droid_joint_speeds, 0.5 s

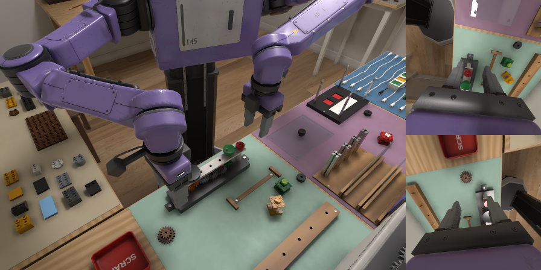R joints 81 50 100 97 -57 -115 -25, 527 -227 943, 0 0 -100, -94 -34 0, 60. L joints 120 23 60 115 -50 -75 30, 400 41 937, 1 -1 -100, 94 33 0, 46. Torso joints 743. Base. Camera 829 -254 1404, -67 22 -71, 31 95 0

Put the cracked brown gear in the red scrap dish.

[-0.33, -0.08, 0.01, -0.27, -0.42, 0.40, -0.40, 0.37, 0.12, 0.44, -0.16, 0.31, -0.12, -0.05, -0.10, 0.51, 0.001, 0.000, 0.000, 0.000]
